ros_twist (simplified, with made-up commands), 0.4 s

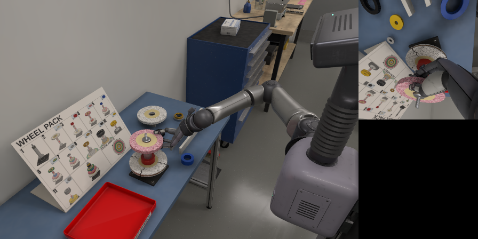R 589 -92 159, 95 32 2, -6 25 -97, 7, tips 10 28 104, 19 45 105, 4 49 104, -10 53 103. Base. Camera 140 557 806, 38 -71 -59, -88 -47 0

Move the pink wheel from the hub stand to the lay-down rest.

twist: {linear: {x: -0.009, y: -0.024, z: 0.139}, angular: {x: 0.01, y: 0.01, z: -0.07}}
gripper: {position: 0.000}
thumb: {thumb_x: 0.000, thumb_y: 0.000, thumb_z: 0.000}
index: {index_x: 0.000, index_y: 0.000, index_z: 0.000}
middle: {middle_x: 0.000, middle_y: 0.000, middle_z: 0.000}
ring: {ring_x: 0.000, ring_y: 0.000, ring_z: 0.000}
cmd_vel: {linear: {x: 0.000, y: 0.000}, angular: {z: 0.000}}
